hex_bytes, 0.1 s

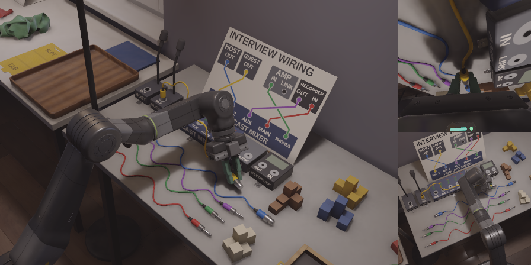R 136 941 910, 27 85 -45, 87 -1 49, 18. Base. Camera 974, 2 65 76, 100 -4 0

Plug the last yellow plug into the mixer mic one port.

8098057467E088988CFFC800800800
